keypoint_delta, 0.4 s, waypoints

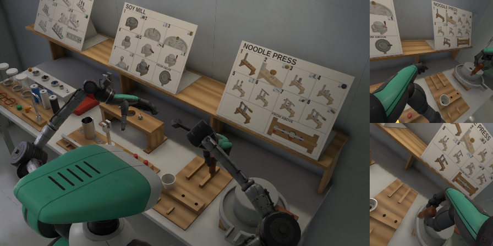R 97 844 847, 0 100 1, 62 -1 78, 21, tips 14 26 125, 24 61 126, 6 62 125, -10 43 56, -22 42 51. L -161 827 1027, 47 71 -53, -75 -1 -66, 96, tips 15 29 113, 21 -122 113, 4 -123 114, -12 -123 111, -29 -119 90. Base. Camera 1120, 0 63 78, 100 0 0

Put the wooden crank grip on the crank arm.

R647502425510500511491500488t501510498i499494498m501497500r500499500l500500500 L500500500t499500500i500500500m499500500r500500500l500500500 B500500500
